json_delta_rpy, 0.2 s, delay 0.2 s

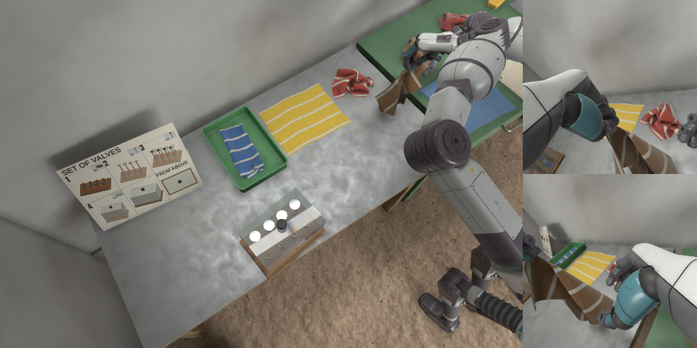R 869 -173 173, -31 76 -57, 94 34 -6, 50, tips 21 22 154, 30 93 155, 6 90 155. L 843 -57 305, 25 18 -95, -76 -57 -30, 0, tips 19 -51 153, 31 -59 154, 6 -62 154. Base. Camera 415 822 1268, 37 -20 -91, -58 -81 -6

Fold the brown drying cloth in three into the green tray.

{"right": {"position": {"x": -9.1, "y": 0.9, "z": 6.7}, "rotation": {"roll": 1.6, "pitch": 2.1, "yaw": -3.9}, "grip": 0.34, "thumb": {"thumb_x": 0.1, "thumb_y": -0.6, "thumb_z": -0.9}, "index": {"index_x": 0.0, "index_y": -2.7, "index_z": -0.5}, "middle": {"middle_x": 0.0, "middle_y": -0.1, "middle_z": -1.0}}}
